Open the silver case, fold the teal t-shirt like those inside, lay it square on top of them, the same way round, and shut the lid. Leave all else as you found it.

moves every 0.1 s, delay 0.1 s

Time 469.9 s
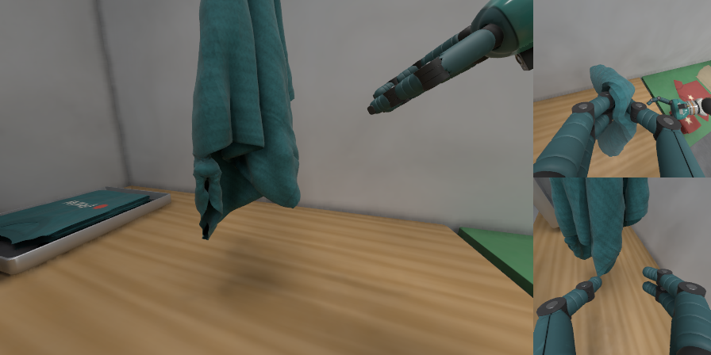C514 R538494318436551558557481580056t500463645i512536647m488536647e635461239 L487422333562560550569488428000t500508645i512497647m488497647e410438268 E498514

R502511502502501505500 L501488503508512500500
R502511501502501504500 L501490504508511498500
R502510501502501504500 L500491504507511498500
R501509502502501504500 L501491504507511498500
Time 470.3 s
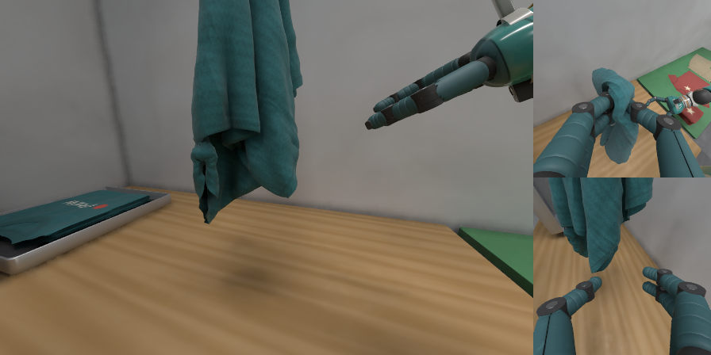C514 R539499319434544561560482578056t500463645i512536647m488536647e636463238 L488417335572554544554498416000t500508645i512497647m488497647e411439270 E498514

R501509502502501504500 L501492503506511498500
R501509501502500504500e501505499 L501493503506510498500
R501509501502500503500 L501493503506509498500
R501508501501501503500 L501493502505508498500
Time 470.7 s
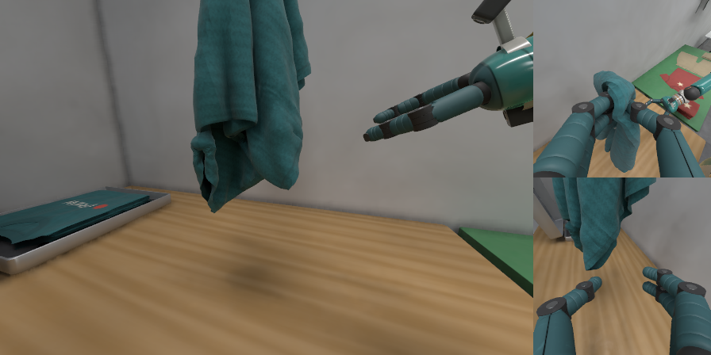C514 R539502320432539562561484577056t500463645i512536647m488536647e636466237 L489414336579549538542504409000t500508645i512497647m488497647e414440271 E498514

R501508501501501503500 L500496504504507499500
R501506501501501503500 L501495503504507499500
L501496501
R500501500
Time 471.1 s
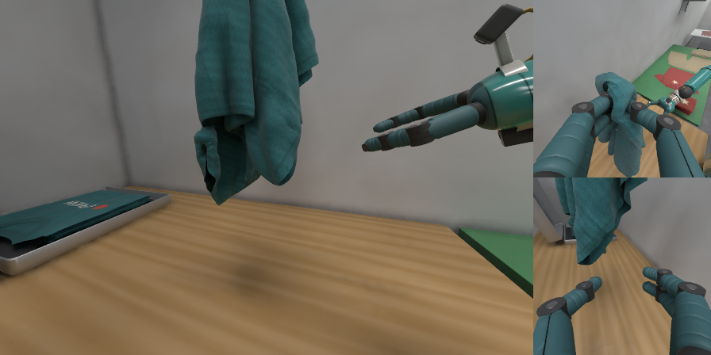C514 R540505320431535563563485576056t500463645i512536647m488536647e637471237 L489412337583545532532508406000t500508645i512497647m488497647e417440273 E498514

hold
hold
hold
hold
